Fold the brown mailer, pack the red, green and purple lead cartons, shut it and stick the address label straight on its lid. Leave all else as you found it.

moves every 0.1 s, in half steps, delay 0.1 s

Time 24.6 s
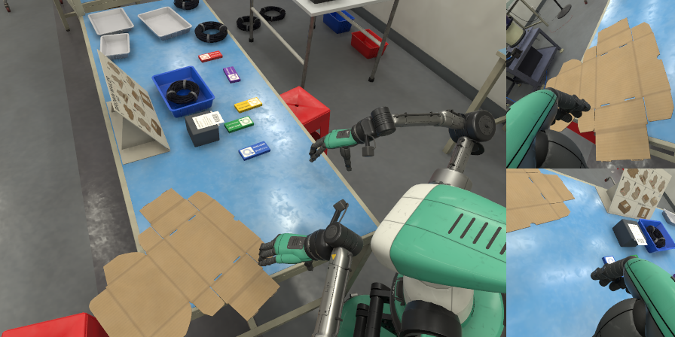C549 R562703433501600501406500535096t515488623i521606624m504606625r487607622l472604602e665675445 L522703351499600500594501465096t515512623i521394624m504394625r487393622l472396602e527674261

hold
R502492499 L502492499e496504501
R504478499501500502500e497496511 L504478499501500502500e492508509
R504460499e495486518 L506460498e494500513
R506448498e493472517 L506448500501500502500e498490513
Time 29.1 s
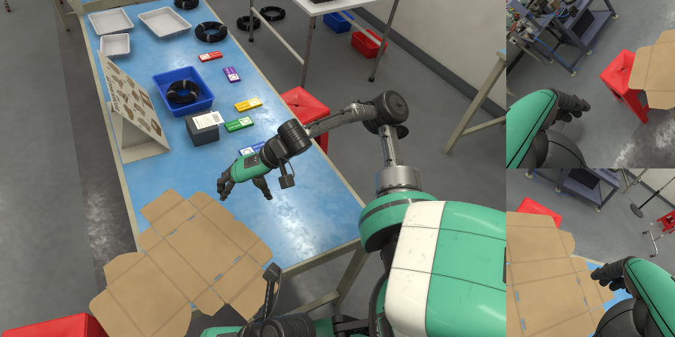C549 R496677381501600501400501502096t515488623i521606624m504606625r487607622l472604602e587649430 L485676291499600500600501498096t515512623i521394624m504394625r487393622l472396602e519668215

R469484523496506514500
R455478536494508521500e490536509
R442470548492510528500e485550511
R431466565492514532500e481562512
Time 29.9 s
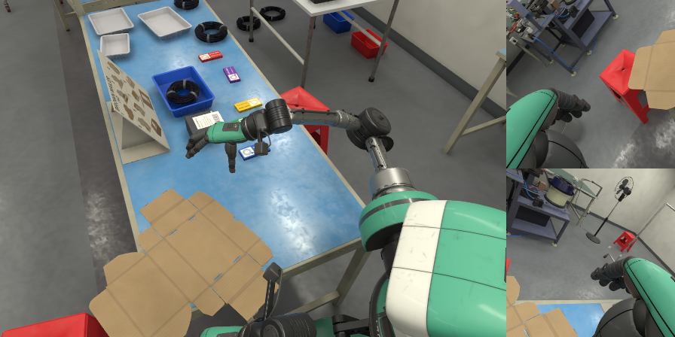C549 R471666404463593495408465519096t515488623i521606624m504606625r487607622l472604602e582666433 L485676291499600500600501498096t515512623i521394624m504394625r487393622l472396602e519668215

R412496617496530539500e451592486
R414514616499530536500e444598476
R416530609502530533500e441594467
R416552597505530528500e435592456
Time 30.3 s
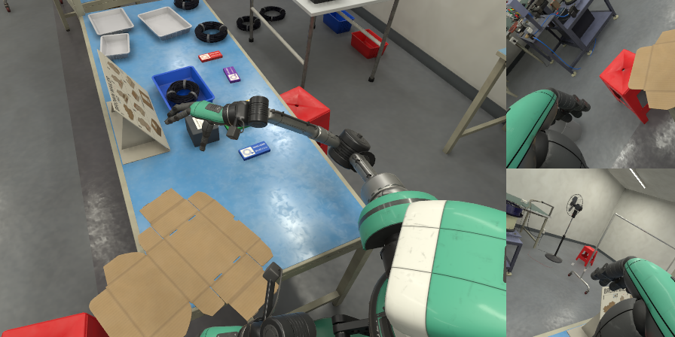C549 R452665428440580502426444537096t515488623i521606624m504606625r487607622l472604602e572684431 L485676291499600500600501498096t515512623i521394624m504394625r487393622l472396602e519668215

R417570575509530520500e432588444
R418582552511526515500e430582434
R421588528514522510500e432574425
R426590511515518508500e434566419
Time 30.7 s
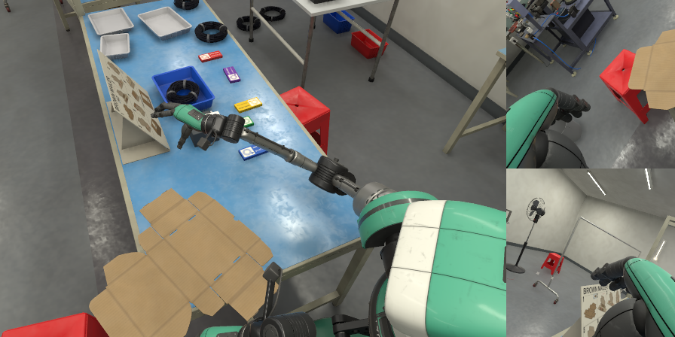C549 R437677443432572516441434546096t515488623i521606624m504606625r487607622l472604602e558702420 L485676291499600500600501498096t515512623i521394624m504394625r487393622l472396602e519668215

R434590496514514504500e439556415
R440592484511512501500e446548412
R444594470510508499500e453540412
R449594453511504496500e458532415
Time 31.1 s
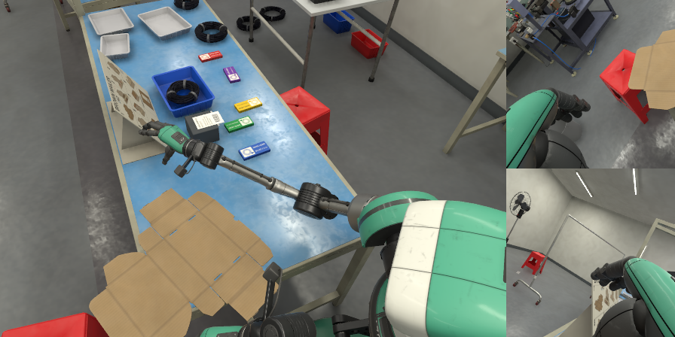C549 R421698443433568530447428546096t515488623i521606624m504606625r487607622l472604602e545713404 L485676291499600500600501498096t515512623i521394624m504394625r487393622l472396602e519668215

R453592440510500492500e465526419
R458584429510496491500e470518426
R463574426508494491500e476514432
R468560428508492493500e481508443
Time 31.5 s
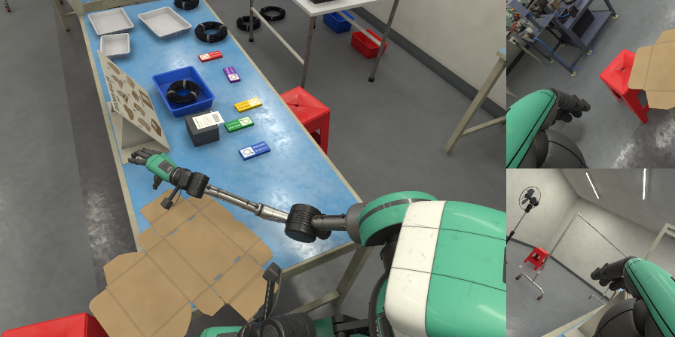C549 R413715433436569534444428541096t515488623i521606624m504606625r487607622l472604602e538719387 L485677291499600500600501498096t515512623i521394624m504394625r487393622l472396602e519668215

R475550437506492494500e487506454
R483536449505494496500
R491524465503496497500
R494512483
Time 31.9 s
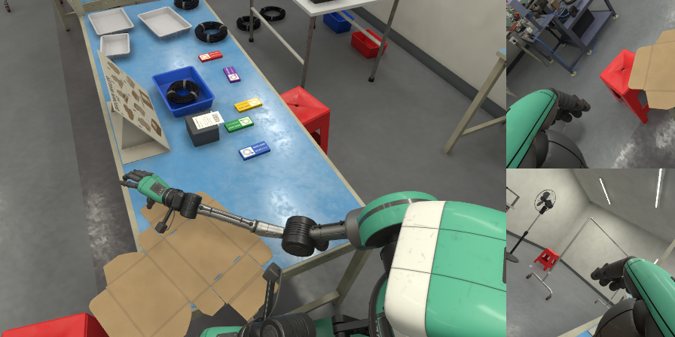C549 R407726419437570534439429534096t515488623i521606624m504606625r487607622l472604602e535720377 L485676291499600500600501498096t515512623i521394624m504394625r487393622l472396602e519668215

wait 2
R502498499
hold
Rt500505501i500495501m500495500r500495500l500497502 L501512515501506504500t500496501i500505501m500505500r500505500l500503502e503496495
Rt500508502i500496501m500498500 L498540545506516513500t500492502i500504501m500502500e504502492
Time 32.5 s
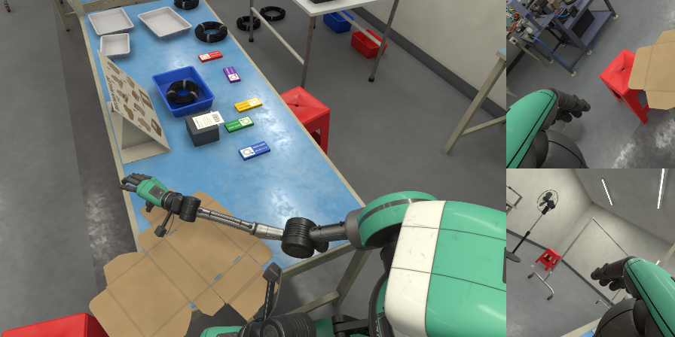C549 R406727418438571534438429534096t515488623i521606624m504606625r487607622l472604602e534720376 L485676291499600500600501498096t515512623i521394624m504394625r487393622l472396602e519668215

Rt500501500r500499500l500499500e501498510 L498562570509524520500t500499500r500501500l500501500e498520501
Rt500501500m500498500r500499500l500499501 L497572581509528522500t500499500m500502500r500501500l500501501e494536508
Rt500499500i500499500 L497572583512530523500e494550515
L497572581512530523500i500501500e495562516
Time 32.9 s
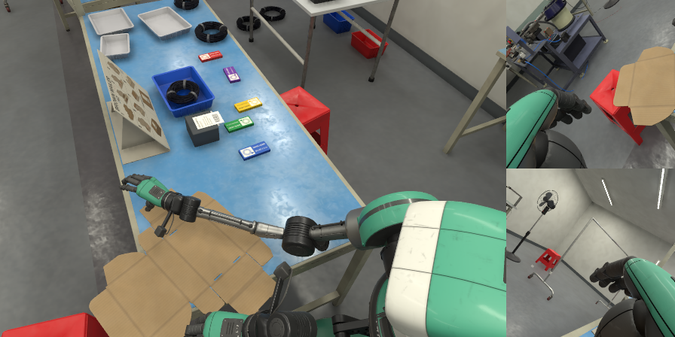C549 R406727418438571534438429534096t515492624i521602625m504604625r488603622l472601604e535720377 L484687303488599505598513484096t515508624i521398625m504397625r487397622l472399604e519671216

L496574579512530523500
L495574582512530523500
L495572582512530523500
L497574581512530523500
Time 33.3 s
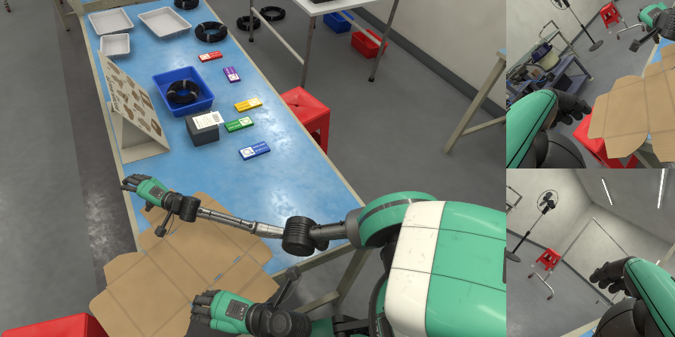C549 R406727418438571534438429534094t515492624i521601625m504602625r488602622l472601604e535720377 L482702320474595516589530466093t515507624i521399625m504399625r488398622l472399604e518683220

R502498499 L496574579512530525500e506552523
L494574580512530525500e507550527
L494574580512530523500e508552531
L494574580512530523500e510556537
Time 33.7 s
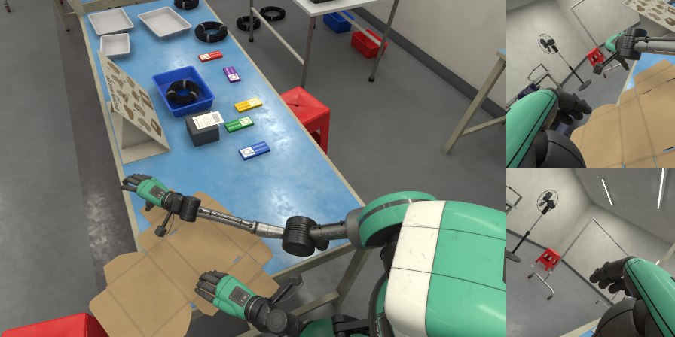C549 R406727418438571534438429534094t515492624i521601625m504602625r488602622l472601604e535720377 L480717337463588529573547451093t515507624i521399625m504399625r488398622l472399604e518693225

L496562564511524520500e510548532
R500498500 L498534534
L499510511503504503500
hold
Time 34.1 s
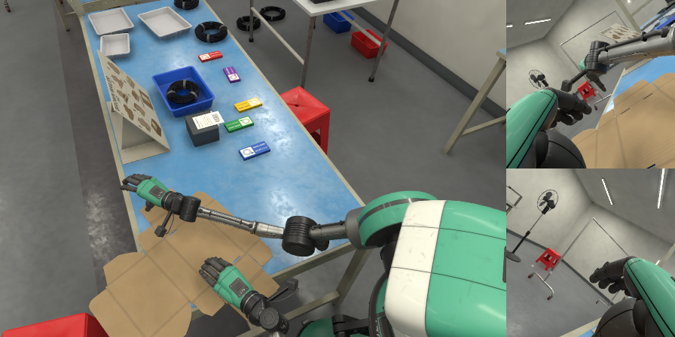C549 R406727418438571534438429534094t515492624i521601625m504602625r488602622l472601604e535720377 L479729351458582540558558443093t515507624i521399625m504399625r488398622l472399604e520701231

hold
R500506500 L500504500e515536501
R500524500499500498500e495524491 L501518502e545610510
R500540500e492548482 L501534502e571664523
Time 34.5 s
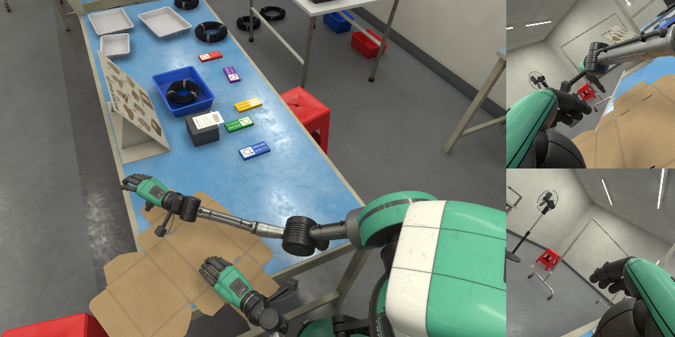C549 R406727418438571534438429534094t515492624i521601625m504602625r488602622l472601604e535720377 L479729351458581541558558443093t515507624i521399625m504399625r488398622l472399604e521704231

R498542501e491560478 L497540499e579668535
R497524499e491552478 L497526499501500504500e577636544
R500502500501500502500e493526479 L499506498e571592544
Re496506487 L499494498501498504500e548544531
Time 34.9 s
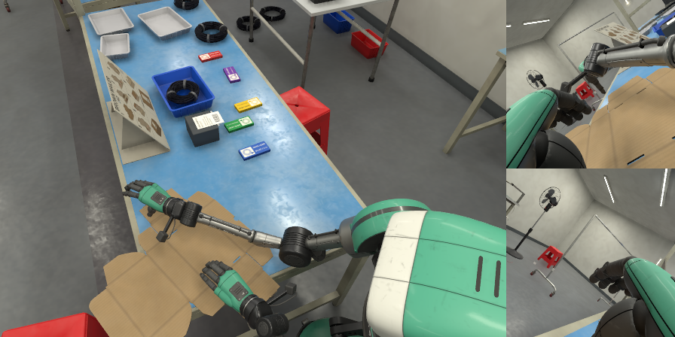C549 R406735418439571533437430534094t515492624i521601625m504601625r488602622l472601604e533730373 L479736351460582541558557443093t515507624i521399625m504399625r488398622l472399604e536735238

hold
R502502499
hold
R497504499 L497504499
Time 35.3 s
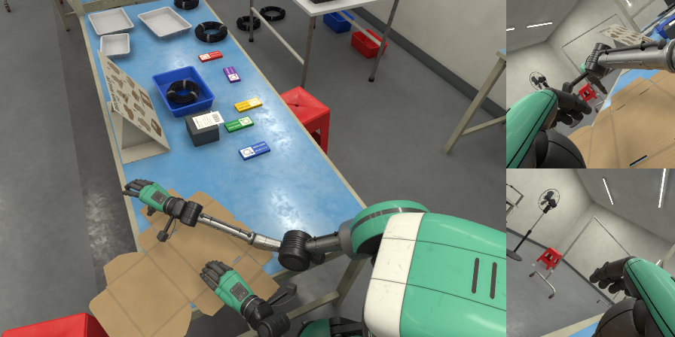C549 R407734418438571534438429534094t515492624i521601625m504601625r488602622l472601604e533731371 L479736351458581541558559443093t515507624i521399625m504399625r488398622l472399604e542741242

R477516487496500495500e482480502 L482516483
R453532473494500489500e461456504 L462532466
R451544472494500489500e458448505 L459544463
R463548478497500490500e464454499 L470548474
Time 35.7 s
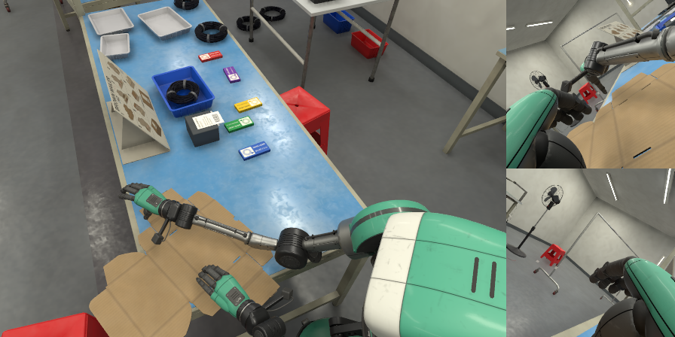C549 R402738415441574532435432535094t515492624i521601625m504601625r488602622l472601604e529727372 L475739347458581541558559443093t515507624i521399625m504399625r488398622l472399604e541740239

R482546489e476470497 L486548488
R494540496e487484498 L497542497
R499530498e496494499 L502528499
hold
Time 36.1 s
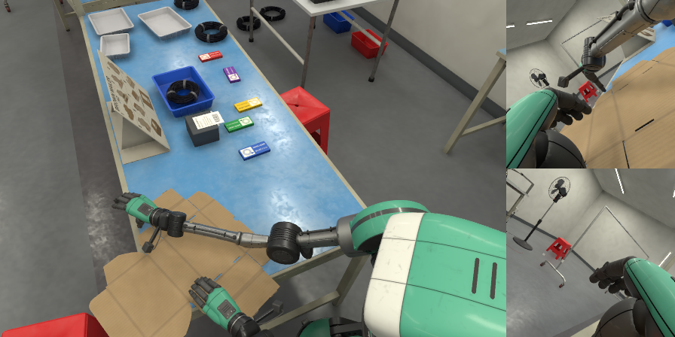C549 R397745412443576531433435536092t514494625i521601625m504601625r488602622l472601604e523719372 L471749344458581541557559443093t515507624i521399625m504399625r488398622l472399604e543740236

Rt502497499
Rt503496499
R504530505t505496499
hold
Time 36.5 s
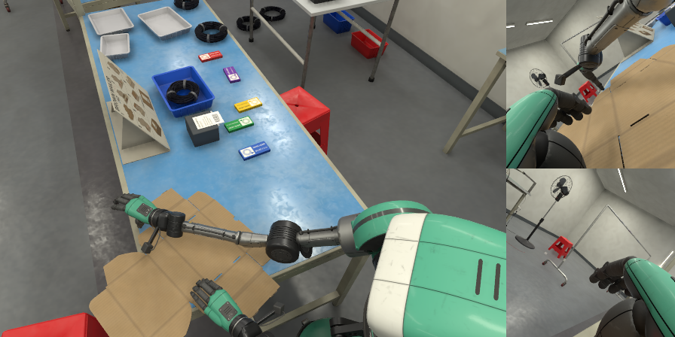C549 R396746412444577530432437537092t511494624i521601625m504601625r488602622l472601604e522718372 L472750343458581541558559443093t515507624i521399625m504399625r488398622l472399604e544741236

Rt506496499 L493502504
Rt507495499 L489504506
Rt508495499
hold
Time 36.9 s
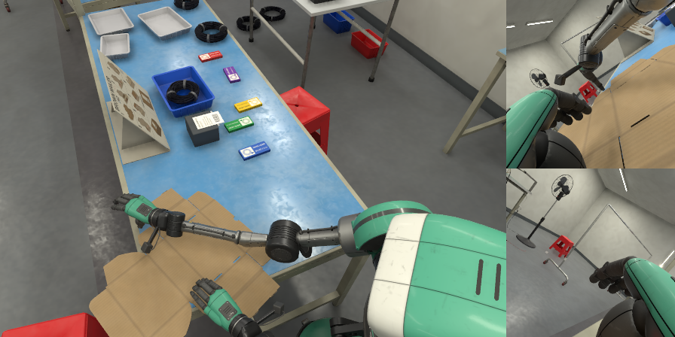C549 R396746412445578530431437537092t512494624i521601625m504601625r488602622l472601604e522717372 L471750344458581541558559443093t515507624i521399625m504399625r488398622l472399604e544741236

Rt509495500
Rt509495500
R506528504501502504500t510495499 L495504504
R520526510t510494499 L500504513
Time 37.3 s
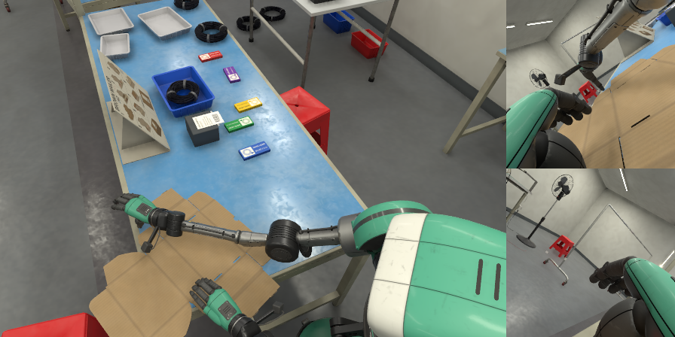C549 R396746412445578530431437537092t513494625i521601625m504601625r488602622l472601604e522717372 L471750344458581541557559443093t515507624i521399625m504399625r488398622l472399604e544741236

R535524518t510493498 L505502522
R548520524 L515500527500502500500
R552514530t502485496e555556528 L523500526503504501500
R557512534499502498500t496482496e556548537 L533500523503508503500
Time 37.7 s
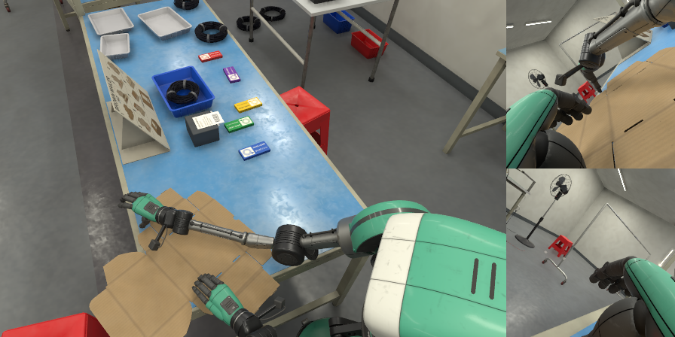C549 R402746415444577530432436537084t526502626i521601625m504601625r488602622l472601604e527725373 L473750348458581542557559443093t515507624i521399625m504399625r488398622l472399604e544742239

R561514539498500494500t495481495e553540533 L538500521505510503500
R563518545497500490500t494482495 L542498520505510503500
R562520547497500490500t493483494 L542498518505510503500
R561520545497500490500t491483494 L542500518503512503500
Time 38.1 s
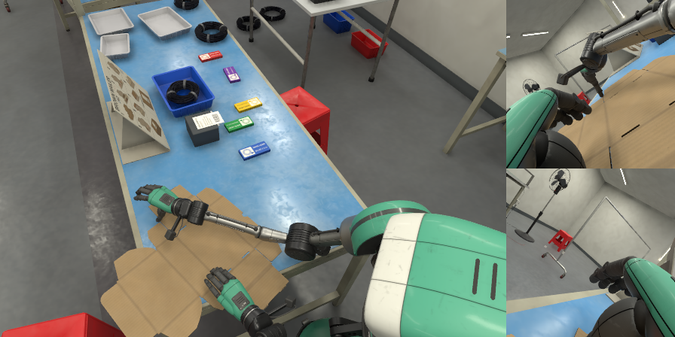C549 R414746422447580528430440539091t526495625i521601625m504601625r488602622l472601604e538733380 L482750352459578547552562441095t515509624i521399625m504399625r488398622l472399604e547743239

R563522545499498490500t488485494 L540500521504512505500
R563522545499498490500t486486494 L541500522503510503500t500498501
R565524544497498490500t487488495 L541500522505510503500
R564524542497498490500t487489495 L541500522504510501500t500497501
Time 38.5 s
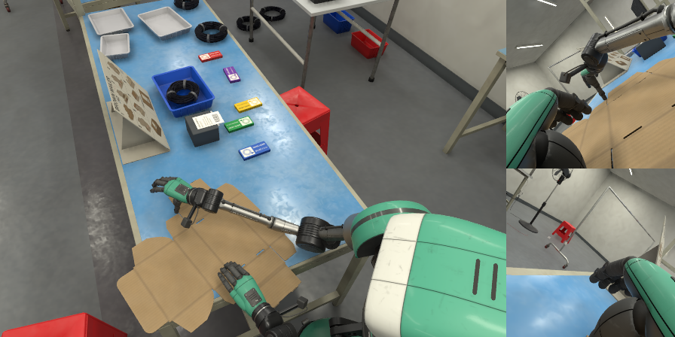C549 R426746430451583526427445541096t520490624i521601625m504601625r488602622l472601604e548737388 L491750356461576552546565439095t515510624i521399625m504399625r488398622l472399604e550745238

R564524542499498490500t487490495 L540502521503510501500t500496501
R565522540499498492500t488490495 L541500522503508501500
R568522541499496492500t490491495 L541500522503508501500
R567522539499496492500t493492496 L541500522503508501500
